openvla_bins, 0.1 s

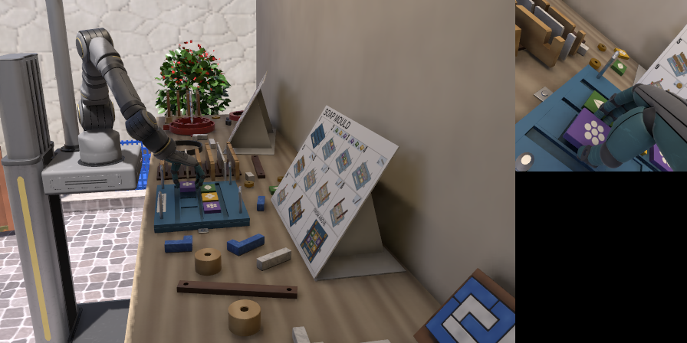R -195 34 1295, -2 87 48, 98 -7 16, 37, tips 12 14 105, 18 64 106, 3 64 106. Base. Camera 490, 0 -95 -32

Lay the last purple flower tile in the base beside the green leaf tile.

128 130 129 128 128 128 69 128 128 128 128 128 128 128 128 128 128 128 128
